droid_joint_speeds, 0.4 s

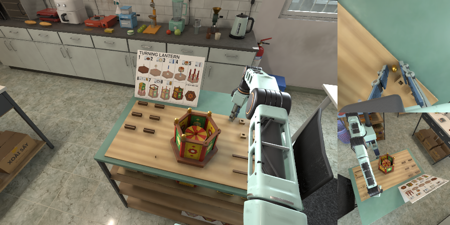R joints 4 76 -1 35 2 69 -65, 723 -46 34, 0 1 -100, 87 -49 -1, 36. Torso joints 401. Base. Camera -1 155 720, 68 17 -71, 25 -97 0

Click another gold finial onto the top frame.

[0.00, 0.01, 0.00, -0.02, 0.00, 0.01, 0.02, 0.94, 0.000, 0.000, 0.000, 0.000]
